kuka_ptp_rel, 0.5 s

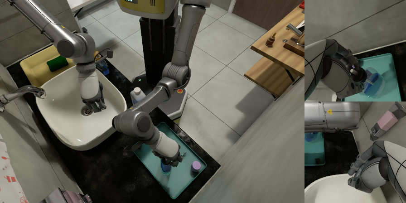R joints 109 37 -113 103 -119 39 -95, 585 9 247, -1 0 -100, 90 43 0, 3, tips 17 41 134, 26 60 135, 7 60 135, -11 44 72. L joints 37 5 -8 74 -27 -114 92, 669 308 138, 0 0 -100, -3 -100 0, 29, tips 15 -28 134, 26 -74 135, 7 -71 135, -11 -45 62. Torso joints 770. Base. Camera 844 350 856, -47 -22 -85, -36 93 -4

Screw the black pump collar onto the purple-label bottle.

R: PTP_REL {A1 0.02, A2 0.02, A3 -0.09, A4 -0.24, A5 0.34, A6 -0.23, A7 -0.37}
L: PTP_REL {A1 -10.82, A2 9.89, A3 -5.46, A4 20.40, A5 17.68, A6 19.09, A7 -37.46}
L: GRIP(13.2)
L: SET_thumb({thumb_x 2.0, thumb_y -10.3, thumb_z -5.6})
L: SET_index({index_x -0.7, index_y 5.0, index_z -2.2})
L: SET_middle({middle_x -0.7, middle_y 4.1, middle_z -2.2})
L: SET_ring({ring_x -1.0, ring_y -1.0, ring_z -0.9})
SET_torso({t1 -0.9})
